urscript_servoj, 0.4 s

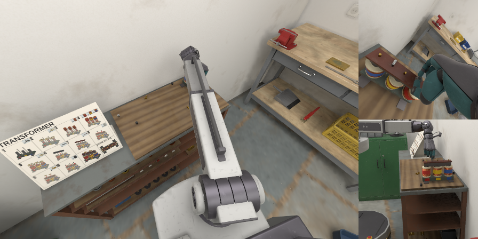R joints 11 90 193 -32 -76 68, 748 -229 164, -2 4 -100, 26 -97 -4, 0, tips 18 35 105, 19 59 104, 7 33 70, -7 29 64, -17 31 57. Torso joints 689. Base. Camera 22 148 837, 54 -18 -82, -32 -95 0
servoj([0.1996, 1.5709, 0.193, -0.5563, -1.3235, 1.1808])
rq_move(255)
set_thumb([0.018, 0.035, 0.105])
set_index([0.019, 0.059, 0.104])
set_middle([0.007, 0.033, 0.070])
set_ring([-0.007, 0.029, 0.064])
set_little([-0.017, 0.031, 0.057])
set_torso([0.689])
set_base([0.000, 0.000, 0.0000])

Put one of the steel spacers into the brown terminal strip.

servoj([0.2005, 1.5560, 0.192, -0.5579, -1.3100, 1.1885])
rq_move(253)
set_thumb([0.018, 0.041, 0.100])
set_index([0.020, 0.052, 0.101])
set_ring([-0.008, 0.029, 0.063])
set_little([-0.016, 0.031, 0.057])
set_base([0.000, 0.000, 0.0002])
